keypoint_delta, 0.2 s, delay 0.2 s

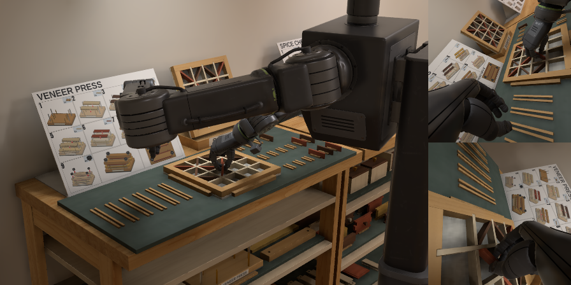R 22 653 1550, -3 95 32, -99 -6 9, 2, tips 11 30 105, 17 44 104, 3 45 103, -8 33 56, -18 33 51. L -150 541 1381, 0 100 0, -2 0 -100, 13, tips 13 -27 105, 20 -52 106, 5 -52 105, -8 -34 56, -18 -33 50. Base. Camera 705, 0 35 94, 100 0 0

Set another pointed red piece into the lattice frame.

R499508510496504484505505484t499506498i501498499m500497499r500500500l500500500 L500500500500500496500500505t500500500i500500500m500500500r500500500l500500500 B500500500
